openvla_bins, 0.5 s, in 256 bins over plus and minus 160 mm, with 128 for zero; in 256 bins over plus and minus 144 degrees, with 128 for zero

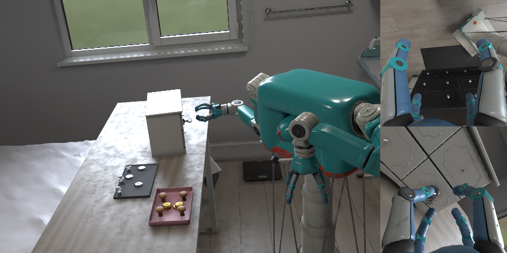R 40 -71 2454, -99 12 -1, -8 -54 84, 45, tips 0 -29 123, 29 0 123, 0 29 123, -30 0 124. L 350 194 1400, 12 91 39, -57 -26 78, 126, tips 0 73 123, 73 0 123, 0 -73 123, -73 0 123. Base. Camera 1065, -11 -91 -41

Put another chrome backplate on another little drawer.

127 125 126 128 128 128 92 128 128 128 128 128 128 128 128 128 128 128 128 127 125 126 128 128 128 255 128 128 128 128 128 128 128 128 128 128 128 128 128 128 128
